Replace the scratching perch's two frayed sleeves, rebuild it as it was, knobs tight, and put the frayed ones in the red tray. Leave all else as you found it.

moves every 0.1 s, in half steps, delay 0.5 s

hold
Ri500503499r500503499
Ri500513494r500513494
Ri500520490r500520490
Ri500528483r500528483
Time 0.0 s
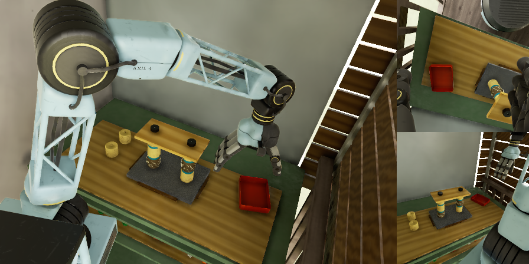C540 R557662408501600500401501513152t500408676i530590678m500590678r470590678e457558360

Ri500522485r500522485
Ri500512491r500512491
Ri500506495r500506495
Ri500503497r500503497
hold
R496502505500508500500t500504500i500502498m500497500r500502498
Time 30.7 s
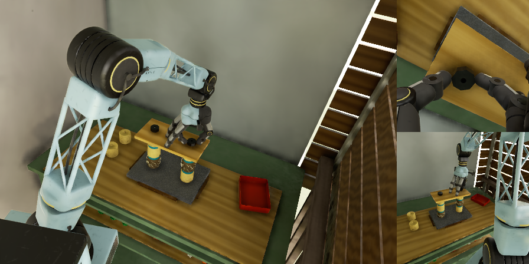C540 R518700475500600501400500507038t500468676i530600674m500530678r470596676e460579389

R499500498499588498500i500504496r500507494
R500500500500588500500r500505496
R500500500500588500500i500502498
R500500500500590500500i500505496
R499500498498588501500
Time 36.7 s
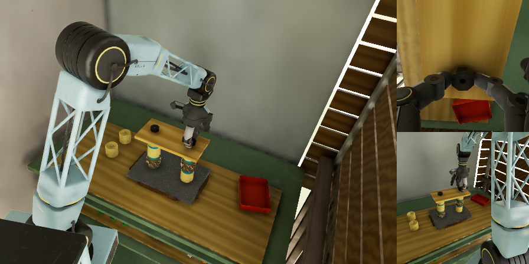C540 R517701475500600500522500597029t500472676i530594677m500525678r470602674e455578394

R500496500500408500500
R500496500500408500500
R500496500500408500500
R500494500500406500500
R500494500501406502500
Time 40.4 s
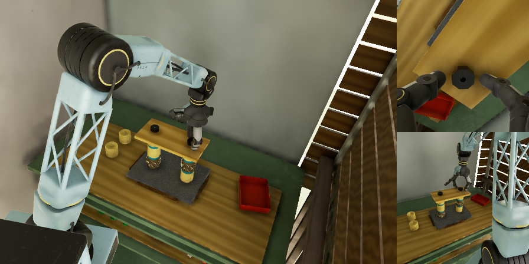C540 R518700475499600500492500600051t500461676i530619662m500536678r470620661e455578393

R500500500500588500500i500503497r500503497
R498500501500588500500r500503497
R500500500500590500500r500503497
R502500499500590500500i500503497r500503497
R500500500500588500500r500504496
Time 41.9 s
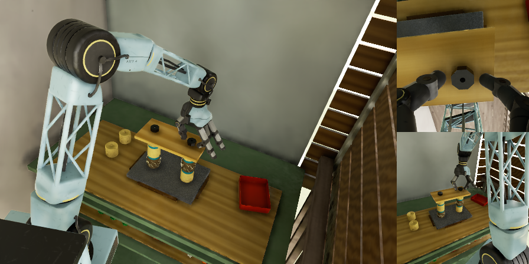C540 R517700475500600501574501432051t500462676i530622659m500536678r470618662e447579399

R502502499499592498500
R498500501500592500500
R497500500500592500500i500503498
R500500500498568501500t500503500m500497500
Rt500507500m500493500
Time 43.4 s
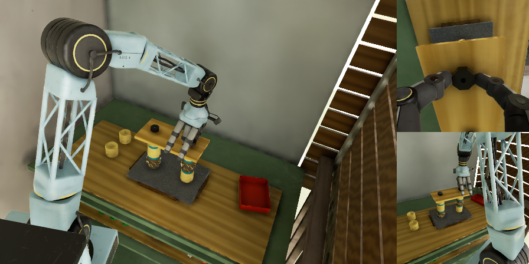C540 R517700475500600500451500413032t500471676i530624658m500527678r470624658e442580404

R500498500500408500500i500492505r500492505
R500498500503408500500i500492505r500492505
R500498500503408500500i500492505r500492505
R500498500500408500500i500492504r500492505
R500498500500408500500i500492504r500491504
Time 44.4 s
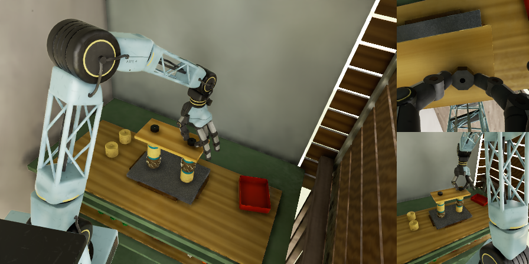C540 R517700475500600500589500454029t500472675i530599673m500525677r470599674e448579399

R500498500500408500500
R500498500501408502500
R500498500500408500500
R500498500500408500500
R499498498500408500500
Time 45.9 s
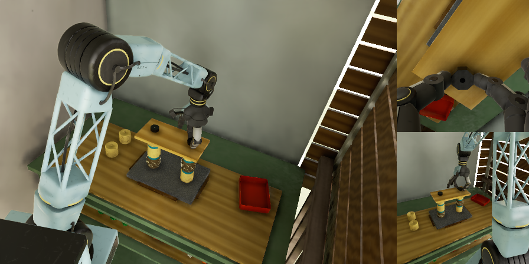C540 R517700475500600500461500592029t500472675i530595676m500525678r470595676e456578393

R500494500502410499500
R500494500500410500500
R500494500500410500500
R500494500500434500500
R500494500502468499500
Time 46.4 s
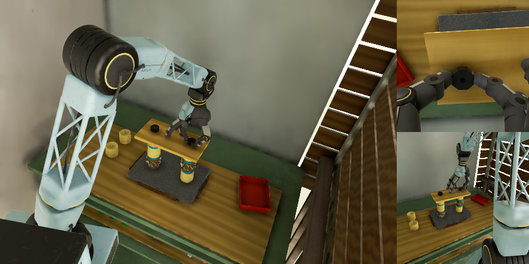C540 R517700475500600500406500535029t500472675i530595676m500525678r470595676e459579390

hold
hold
R500500500500500500500
hold
hold
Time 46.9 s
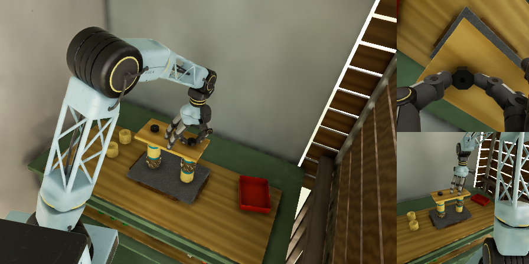C540 R517700475500600500403500475029t500472675i530595676m500525678r470595676e461579388

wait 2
R500496500500504500500t500506498m500489496
R500494500500508500500t500501500m500499500
R500494500500508500500t500499500m500501500
R500494500500508500500
R500496500500508500500t500499499m500500499
R500498500500512500500m500500499
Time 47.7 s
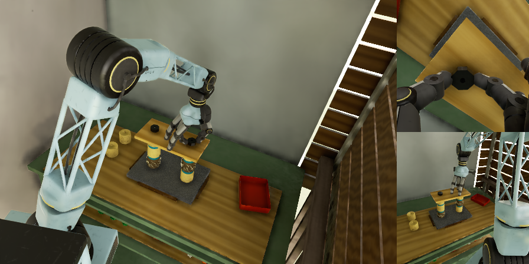C540 R517700475500600500403500475030t500472675i530595676m500525678r470595676e461579388

R500500500500538500500t500495500i500502499m500504500r500502499
R500500500500568500500t500491501i500515492m500509500r500514493
R500500500500586500500t500492501i500522487m500510500r500520489
R499500498498590501500t500496501i500522486m500506500
R499500498498590501500t500498500i500514490m500501500r500515489
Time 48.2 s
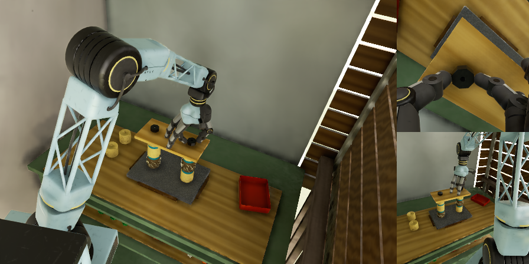C540 R517699475500600500401500483034t500470675i530595676m500528678r470595676e460579388

R500502500499588498500i500509493r500511491
R500502500499588498500
R500500500500588500500i500503497r500505496
R500500500500590500500i500503497
R500500500498590501500i500503497
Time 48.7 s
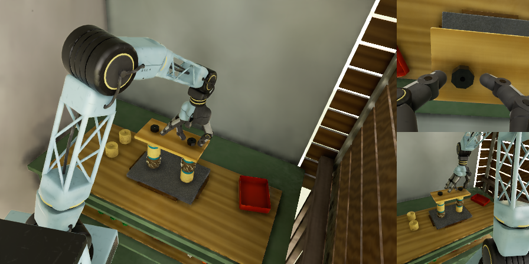C540 R517699475499600500414499551051t500463676i530619662m500537678r470616664e458578390

R500500500498588501500i500504496
R502500499500588500500
R499500498500588500500i500505496
R497500500500588500500
R500500500500588500500i500503497
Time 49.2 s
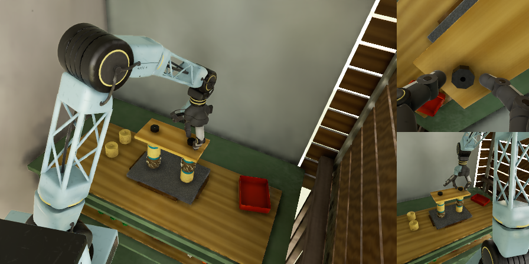C540 R517699475500600500476500597051t500462676i530621660m500536678r470625657e455578392

R500502500500588500500
R500500500500588500500
R500500500498590501500
R500500500498590501500
R500500500500588500500
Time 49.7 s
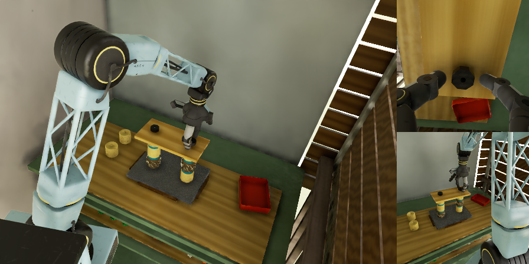C540 R518700475500600500551500586051t500462676i530625657m500536678r470625657e453578394

R500500500500588500500
R500500500500588500500
R500500500500590500500
R498500501499590498500
R500500500498592501500
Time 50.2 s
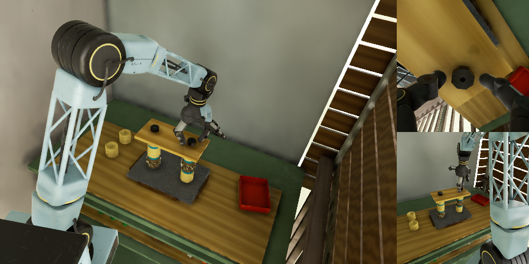C540 R517700475500600500597500524051t500462676i530625656m500536678r470625657e450578396

R500502500498592501500
R503502500500592500500
R500500500500592500500
R498500501500592500500
R500500500498592501500e493502508
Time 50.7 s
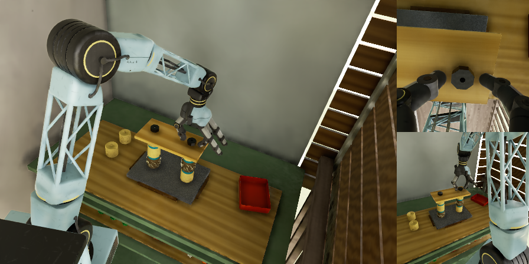C540 R517700475500600500585500447051t500462676i530625656m500536678r470625657e447579399

R500500500498592501500
R502500499497592500500
R500502500499592498500
R498500501500592500500
R500500500500572500500t500504500m500496500
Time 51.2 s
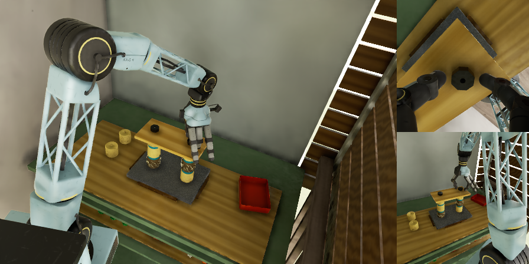C540 R517700475500600501519501402051t500462676i530625656m500536678r470625657e445579401

Rt500507500m500493500
R500500500500504500500t500510500m500490500
R500500500500492500500t500511500m500489500
R500500500500490500500t500512500m500488500
R500500500500492500500t500501499i500499501m500497499
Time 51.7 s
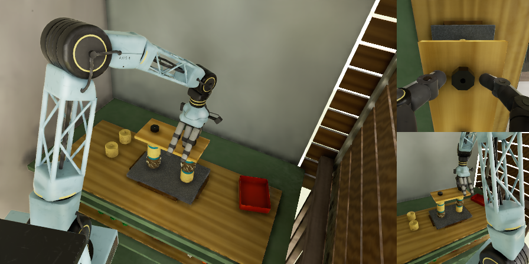C540 R517700475500600501444501417050t500462676i530625656m500535678r470625657e441580404

R500500500500474500500t500505497i500494505m500489495r500497503
R500500500500442500500t500510496i500493506m500480492r500493506
R500500500500418500500t500513495i500493506m500479492r500491508
R500498500500408500500t500514496i500492506m500478492r500492506
R500498500502408499500i500492506r500492506
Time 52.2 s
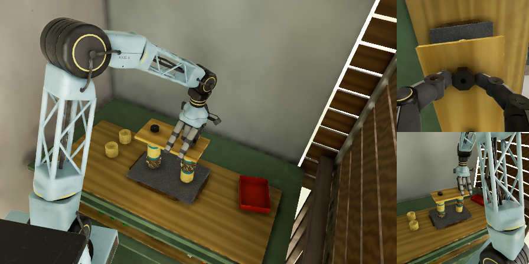C540 R518700475500600500446500416031t500472677i530625657m500527679r470625657e442580404

R500498500502408499500i500492506r500493505
R500498500501408502500i500492505r500497502
R500498500500408500500i500492505
R500498500500408500500i500492505
R499498498502408499500i500492505
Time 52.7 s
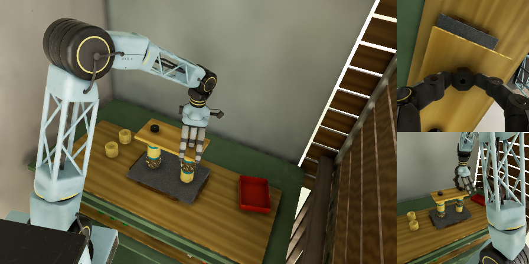C540 R518700475500600500509500400029t500473675i530614665m500525678r470611668e444579402

R500498500501408502500
R499496498501408502500
R500498500500408500500
R499496498502408499500
R500496500502408499500
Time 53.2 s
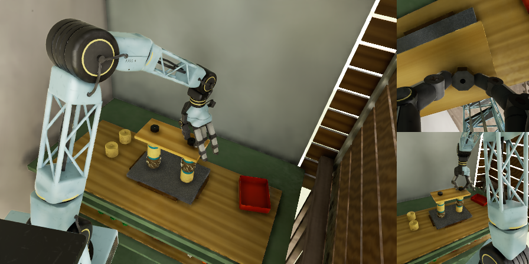C540 R517700475500600500579500438029t500472676i530602673m500525678r470605672e447579399

R500498500500408500500
R500498500500408500500
R502498499501408502500
R502496499501408502500
R502496499500408500500
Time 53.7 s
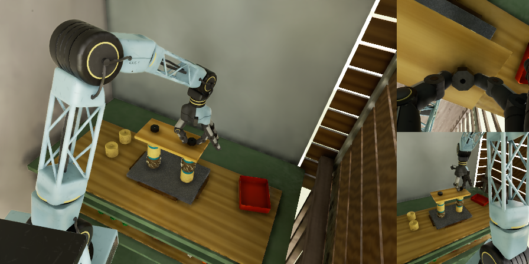C540 R517700475500600500599500515029t500472676i530599675m500525678r470605672e450578397

R500496500502408499500
R500496500502408499500
R502496499500408500500
R502496499500408500500
R500496500500408500500
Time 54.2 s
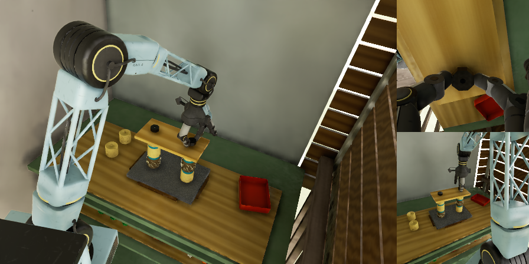C540 R517700475500600500557500582029t500472676i530599675m500525678r470605672e452578395

R502496499502408499500
R500496500502408499500
R500496500500408500500e516500488
R500498500500408500500
R503502500501408502500
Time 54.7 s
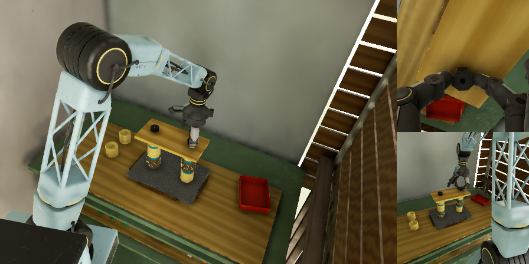C540 R517700475500600500479500598029t500472676i530599675m500525678r470605672e455578393

R500500500500410500500
R500498500500410500500
R498498501500410500500
R500496500500410500500
R500498500502430499500
